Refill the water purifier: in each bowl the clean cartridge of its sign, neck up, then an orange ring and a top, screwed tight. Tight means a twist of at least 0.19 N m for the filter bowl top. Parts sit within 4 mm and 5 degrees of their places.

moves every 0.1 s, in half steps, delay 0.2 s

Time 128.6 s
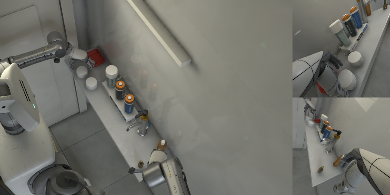C560 R536854370499600500530500595060t512513634i526588635m507589635r489543571e547757275 L444888513500600500400500495074t511494634i526404636m507405636r489456571e349833463

L501522498t501496500i500504500m500505500
Lt501496500i500504500m500505500
L498502499t501495500i500504500m500505500
Lt501495500i500504500m500505500
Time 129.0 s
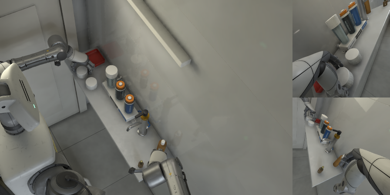C560 R536854370499600500530500595060t512513634i526588635m507589635r489543571e547757275 L445893513500600500400500495063t512490634i526409636m507411636r489456571e350835462

Lt501496500i500505500m500505500
Lt501496500i500505500m500505500
Lt500501500i500505500m500500499
Li500505500
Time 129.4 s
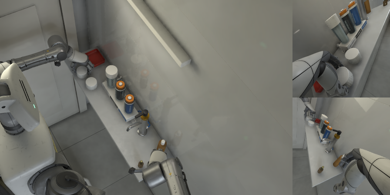C560 R536854370499600500530500595060t512513634i526588635m507589635r489543571e547757275 L444893513500600500400500495055t513486634i526415636m506416636r489456571e350834462

Lt500496500i500501499m500503499
Lt501489499i500503499m500506499r500500498
Lt501483498i499505499m500508499r500500497
L499496497t501484499i499507500r500500497
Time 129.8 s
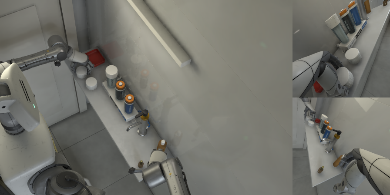C560 R536854370499600500530500595060t512513634i526588635m507589635r489543571e547757275 L444893513500600500400500495054t513486634i526416635m506417635r489456571e350834462

L499480497t501485498m500508498r500500497
L501458498t501485498i499508499m500509498r500500497
L504428495501494498500t501485498r500500497
L510406491501488498500t501485498r500499497e494492506
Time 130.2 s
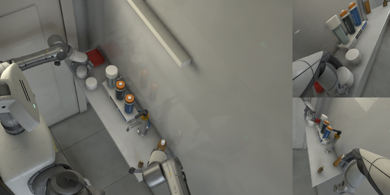C560 R536854370499600500530500595060t512513634i526588635m507589635r489543571e547757275 L444889513500600500400500495052t513485634i526416636m506417635r489456566e349833462

L516392484500480500500t501485498i499507499r500499497e502498505
L525390477500476500500t501485498r500499497e514502509
L537394468500474500500t501484498e529506514
L547402461500474500500t501484498r500499498e547514516
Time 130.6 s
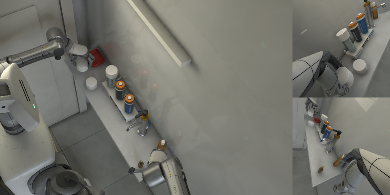C560 R535854370499600500530500595060t512513634i526588635m507589635r489543571e547757275 L448869510501600501402501483052t513485634i526417635m506417635r489455562e349832463

L561414453500472500500t501484498
L570426444500470500500t501485498r500499499
L579440437498468499500t501485498
L583454434498470499500t501484498
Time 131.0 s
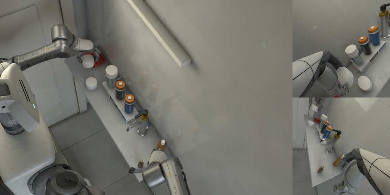C560 R536854370500600500530500595060t512513634i526588635m507589635r489543571e547757275 L460851501500600501407501463052t513485634i526417635m506417635r489454560e360836466

L586464430500472500500t501484498
L588472429500472500500t501484498
L591482428500474500500t501484498
L588490429500478500500t501484498
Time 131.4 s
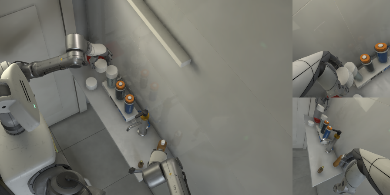C560 R536854370500600500530500595060t512513634i526588635m507589635r489543571e547757275 L478843488501600501417501444052t513485634i526417635m506417635r489454560e384842467

L579506437500484500500t501484498
L565520448500488500500t501484498
L539530467t501484498
L516530484498498499500t501484498
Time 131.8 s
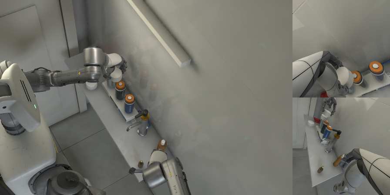C560 R536854370499600500530500595060t512513634i526588635m507589635r489543571e547757275 L495844475500600501425501434052t513485634i526417635m506417635r489454560e404846462

L501520496t501484498
Lt501484498
Lt501484498
Lt501484498
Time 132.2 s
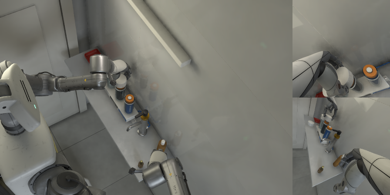C560 R536854370499600500530500595060t512513634i526588635m507589635r489543571e547757275 L497848473500600500426500433052t513485634i526417635m506417635r489454560e405847460

Lt501484498
Lt501484498
Lt500484498
L496498501t500484498
Lt500484498
L496500501t500484498
Lt500484498
Lt500484498
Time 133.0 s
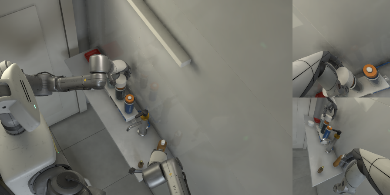C560 R536854370499600500530500595060t512513634i526588635m507589635r489543571e547757275 L497848473500600500426500433052t513485634i526417635m506417635r489454560e405847460

L497502501t500484498
L499512502t500484498
L499522502t500484498
L499524502t500484498
L499520502t500484498
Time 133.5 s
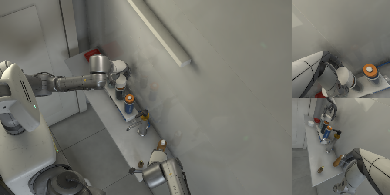C560 R536854370499600500530500595060t512513634i526588635m507589635r489543571e547757275 L497850474500600500426500433052t513485634i526417635m506417635r489454560e404848459

L497518501t500484498
L498514499t500484498
L498512499t500484498
L498508499500516500500t500484498
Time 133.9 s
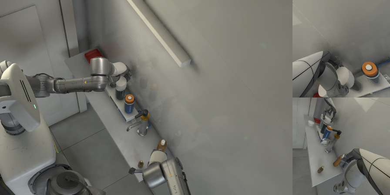C560 R536854370499600500530500595060t512513634i526588635m507589635r489543571e547757275 L497855474500600500426500433052t513485634i526417635m506417635r489454560e402848458

L498504499500548500500t500484498
L496502501500578500500t500485498
L496502501500596500500t500485498
L495500502500598500500t500485498
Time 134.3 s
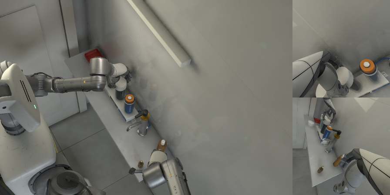C560 R536854370499600500530500595060t512513634i526588635m507589635r489543571e547757275 L497856474500600500413500450052t513485634i525417635m506417635r489454560e396845464

L495500502498592499500t500485498
L495500502498568499500t500485498
L495500502498536499500t500485498
Lt500485498
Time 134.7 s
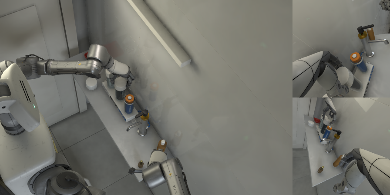C560 R536854370499600500530500595060t512513634i526588635m507589635r489543571e547757275 L497856474500600501401500513052t513485634i526416635m506417635r489454560e390832480

L497500503498502499500t500485498
Lt500485498
Lt500485498
Lt500492500i500504500m500504499
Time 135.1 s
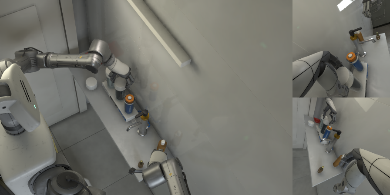C560 R536854370499600500530500595060t512513634i526588635m507589635r489543571e547757275 L497856474500600500402500522052t513485634i526416635m507417635r489454560e389831481

L497500503500502500500t500501500i500501500m500501500
Li500499500m500499500
L496498501
L496490501504498501500t500501500i500499500m500499500
L496476499508492501500m500499500
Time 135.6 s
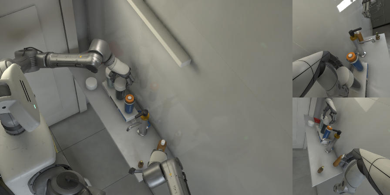C560 R536854370499600500530500595060t512513634i526588635m507589635r489543571e547757275 L497856474500600500403500523056t512487634i526415636m507415635r489454560e389831482

L495464496513486498500t499504500i499495500m500495500r500500501
L493462495518480498500t499505500i499492500m500491500r500502505
L491466497522476499500t499503500m500494500r500501506
L489470496522474499500i500498500r500501506
